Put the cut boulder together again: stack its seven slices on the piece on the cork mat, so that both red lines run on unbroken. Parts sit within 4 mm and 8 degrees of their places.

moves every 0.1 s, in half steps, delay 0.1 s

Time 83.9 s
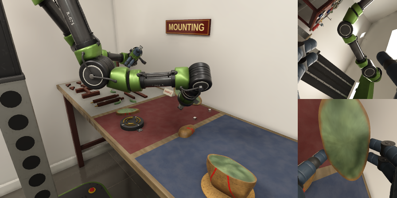C522 R544583449525542587563425519058t500462645i512538647m488536646e454542416 L476551526493500400565424495091t500555645i512446646m488446646e403533535

R561528393458516516500
R556524388457516514500
R552518386457516514500
R547512382457518514500
R542506381456518513500
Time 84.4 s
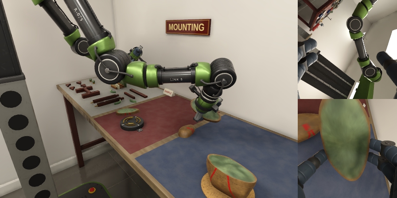C522 R557590425527570567574441532058t500462645i512538647m488536646e469537411 L476551526492500400565424495091t500555645i512446646m488446646e403533535

R537500377456518513500
R533492377455516511500
R529484375455516511500
R524478375454516509500
R522470374454516509500
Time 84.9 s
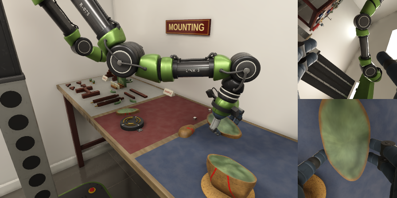C522 R565591398526589537583459538058t500462645i512538647m488536646e480530406 L476550526492500400565424495091t500555645i512446646m488446646e403533535

R519464374456516508500
R517460377457516510500
R514460381460516515500
R510470405470514523500
R502484438485510533500
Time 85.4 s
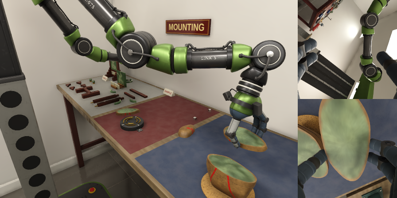C522 R569584370520598505590479537058t500462645i512538647m488536646e490522401 L476550526492500400565424495091t500555645i512446646m488446646e403533535

R492494472498506534500
R484496493504502530500
R483494503505500520500
hold
R490494504
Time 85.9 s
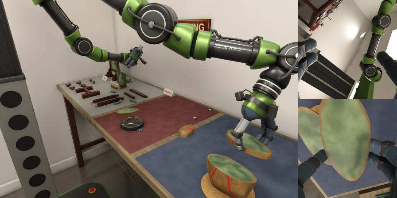C522 R568584365500600503594499535058t500462645i512538647m488536646e505504395 L477551526492500400565424495091t500555645i512446646m488446646e403533535

hold
hold
hold
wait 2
R492490502
hold
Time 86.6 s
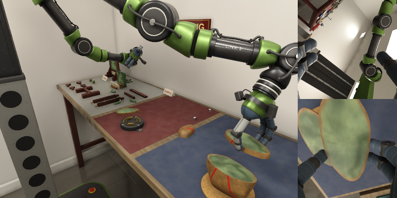C522 R568584365499600503594500535058t500462645i512538647m488536646e505503395 L476551526492500400565424495091t500555645i512446646m488446646e403533535

hold
hold
hold
R496496500498500497500
R492496498495500489500
